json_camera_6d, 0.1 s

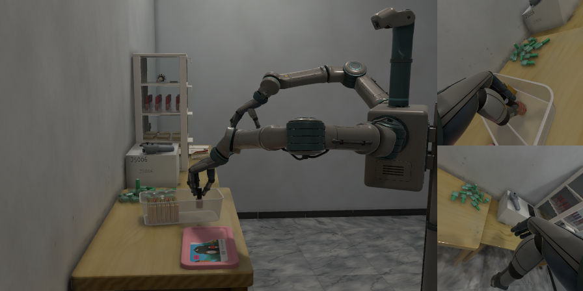R 108 -65 1836, 0 99 17, -94 -6 34, 93, tips 15 -10 122, 21 103 119, 4 105 123, -13 105 119, -28 101 98. L -62 154 1480, -9 98 19, 93 15 -33, 8, tips 16 -36 122, 21 -59 122, 4 -58 123, -12 -54 119, -27 -56 107. Camera 487, 0 -99 -17
{"right": {"position": [0.108, -0.065, 1.836], "rotation": [-0.348, 0.157, -0.924, -0.937, -0.058, 0.343], "gripper": 0.093, "thumb": [0.015, -0.010, 0.122], "index": [0.021, 0.103, 0.119], "middle": [0.004, 0.105, 0.123], "ring": [-0.013, 0.105, 0.119], "little": [-0.028, 0.101, 0.098]}, "left": {"position": [-0.062, 0.154, 1.480], "rotation": [0.348, -0.149, 0.926, 0.933, 0.146, -0.328], "gripper": 0.008, "thumb": [0.016, -0.036, 0.122], "index": [0.021, -0.059, 0.122], "middle": [0.004, -0.058, 0.123], "ring": [-0.012, -0.054, 0.119], "little": [-0.027, -0.056, 0.107]}}

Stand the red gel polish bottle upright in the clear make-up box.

{"right": {"position": [0.109, -0.065, 1.836], "rotation": [-0.348, 0.156, -0.924, -0.937, -0.059, 0.343], "gripper": 0.093, "thumb": [0.015, -0.010, 0.122], "index": [0.021, 0.103, 0.119], "middle": [0.004, 0.105, 0.123], "ring": [-0.013, 0.105, 0.119], "little": [-0.028, 0.101, 0.098]}, "left": {"position": [-0.062, 0.172, 1.483], "rotation": [0.348, -0.150, 0.925, 0.933, 0.149, -0.327], "gripper": 0.000, "thumb": [0.014, -0.046, 0.117], "index": [0.021, -0.056, 0.121], "middle": [0.004, -0.050, 0.120], "ring": [-0.012, -0.054, 0.119], "little": [-0.027, -0.056, 0.108]}}
